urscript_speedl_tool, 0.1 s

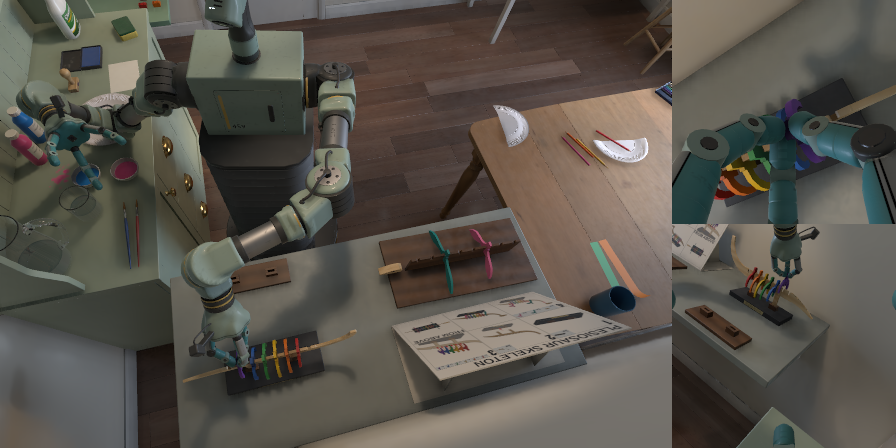R -539 757 511, 69 7 -72, -72 18 -67, 142, tips 0 -82 147, 71 41 147, -71 41 147. L -168 850 86, 16 78 -60, -97 1 -24, 1, tips 0 12 146, 6 -4 146, -5 -4 146. Base. Camera 1017, 4 90 43, 100 -5 0

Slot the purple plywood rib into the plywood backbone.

speedl(in_tool([0.000, 0.000, 0.000, 0.00, 0.00, 0.00]), a=5) # right
rq_move(0) # right
set_thumb([0.000, 0.000, 0.000]) # right
set_index([0.000, 0.000, 0.000]) # right
set_middle([0.000, 0.000, 0.000]) # right
speedl(in_tool([-0.013, 0.003, 0.021, 0.00, 0.00, 0.00]), a=5) # left
rq_move(249) # left
set_thumb([0.000, 0.000, 0.000]) # left
set_index([0.000, 0.000, 0.000]) # left
set_middle([0.000, 0.000, 0.000]) # left
set_base([0.000, 0.000, 0.00])
